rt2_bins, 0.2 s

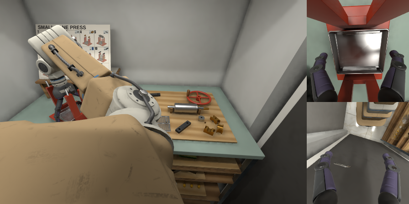R 346 -216 298, 0 0 -100, 0 100 0, 126, tips 0 -74 146, 0 74 147. L -257 670 41, 12 -9 -99, -64 -77 -1, 126, tips 0 87 139, 0 -86 140. Base. Head 80 36. Camera 44 89 478, 14 79 -59, 99 -17 0

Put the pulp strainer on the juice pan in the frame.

0 128 128 128 128 128 128 0 128 128 128 128 128 128 128 128 129 128 128 128 0 128 128 128 128 128 128 128 128 128 128 128
